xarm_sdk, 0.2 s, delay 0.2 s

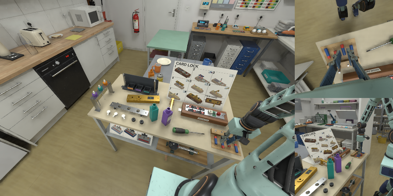R 367 -191 57, 0 0 -100, 0 100 0, 24. Base. Camera -4 159 681, 65 20 -73, 30 -95 0
arm.set_servo_cartesian([366.7, -190.5, 56.6, 180.0, -0.1, 179.7])
arm.set_gripper_position(148)
base.move(0.0, 0.0, 0.0)

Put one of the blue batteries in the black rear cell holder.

arm.set_servo_cartesian([366.7, -193.1, 34.5, 180.0, -0.1, 179.7])
